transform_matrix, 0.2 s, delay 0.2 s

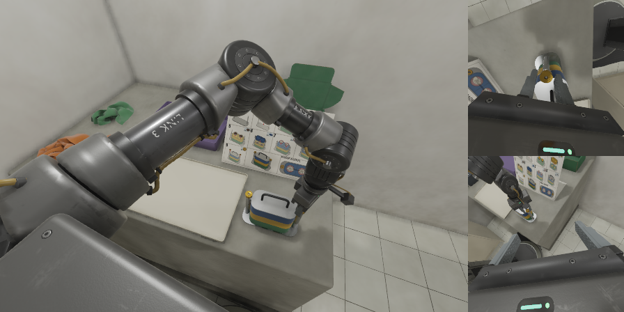R 433 -313 426, 45 55 -71, 77 -63 0, 110. L 498 -28 138, 0 0 -100, -93 37 0, 34. Base. Camera 123 34 709, 62 29 -73, 43 -90 0
right matrix: 0.448 0.774 0.447 0.433 0.546 -0.633 0.549 -0.313 0.708 -0.002 -0.706 0.426; gripper: 0.110
left matrix: -0.375 -0.927 0.002 0.498 -0.927 0.375 -0.001 -0.028 0.001 -0.002 -1.000 0.138; gripper: 0.034
base: 0.000 0.000 0.000

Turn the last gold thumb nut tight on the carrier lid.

right matrix: 0.448 0.774 0.447 0.433 0.546 -0.633 0.549 -0.313 0.708 -0.001 -0.706 0.426
left matrix: -0.374 -0.927 0.001 0.498 -0.927 0.374 -0.001 -0.029 0.001 -0.002 -1.000 0.158
